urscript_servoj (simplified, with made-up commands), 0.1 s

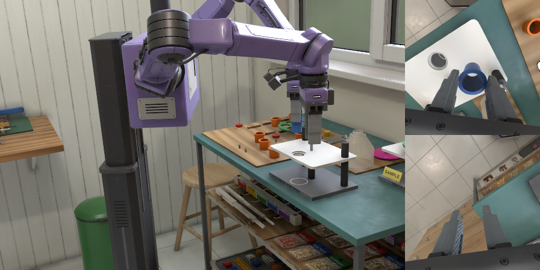R joints 156 62 23 111 -39 -93 54, 455 -355 266, 0 -1 -100, -6 100 -1, 32. L joints 139 4 38 104 -21 -58 58, 450 44 206, 0 1 -100, 20 98 1, 41. Torso joints 725. Base. Camera 324 -1486 634, -11 95 -30, 99 10 -7
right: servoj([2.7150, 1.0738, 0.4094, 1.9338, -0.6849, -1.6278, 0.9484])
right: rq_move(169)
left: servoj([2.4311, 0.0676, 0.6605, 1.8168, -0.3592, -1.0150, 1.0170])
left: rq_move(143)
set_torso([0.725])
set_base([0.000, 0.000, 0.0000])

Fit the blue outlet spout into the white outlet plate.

right: servoj([2.7155, 1.0749, 0.4089, 1.9346, -0.6849, -1.6277, 0.9483])
left: servoj([2.3221, -0.0756, 0.7235, 1.6800, -0.3650, -1.0010, 0.9851])
left: rq_move(171)
set_base([0.000, 0.000, -0.0001])
